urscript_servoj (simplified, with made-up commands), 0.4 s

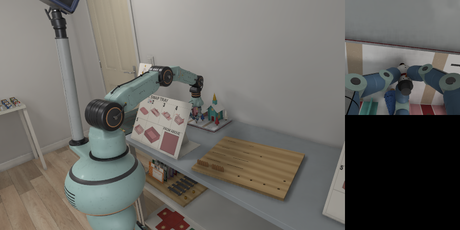R joints -12 68 41 3 64 -62, 669 156 57, 0 6 -100, 31 95 6, 12, tips 0 -11 146, 13 7 146, -13 7 146. Torso joints 306. Base. Camera -400 -899 701, 59 72 -38, 74 -66 -10
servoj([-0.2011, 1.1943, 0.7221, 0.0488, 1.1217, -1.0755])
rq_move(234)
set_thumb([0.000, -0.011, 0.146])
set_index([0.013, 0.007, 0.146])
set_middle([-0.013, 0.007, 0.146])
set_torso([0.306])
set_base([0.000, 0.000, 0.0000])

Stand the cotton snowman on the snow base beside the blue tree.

servoj([-0.2017, 1.2140, 0.7106, 0.0460, 1.1156, -1.0738])
rq_move(254)
set_thumb([0.000, -0.010, 0.145])
set_index([-0.002, 0.004, 0.139])
set_middle([0.001, 0.005, 0.139])
